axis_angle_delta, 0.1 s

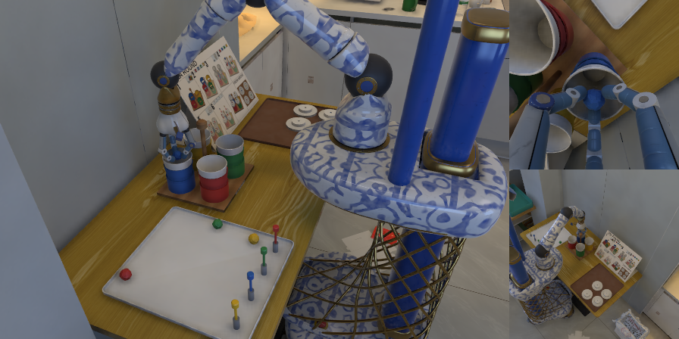R 561 122 862, 1 -1 -100, 97 24 1, 24, tips 0 -20 147, 18 10 146, -17 10 146. Base. Camera -36 970 1558, 30 -74 -60, -93 -37 -1

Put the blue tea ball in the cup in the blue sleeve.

position: 0.1 0.1 -0.2; rotation: 0.41 -0.91 0.00 0.1; gripper: 0.9; thumb: 0.0 0.4 -0.2; index: -0.5 -0.3 -0.2; middle: 0.4 -0.3 -0.2
base: 0.0 0.0 0.0
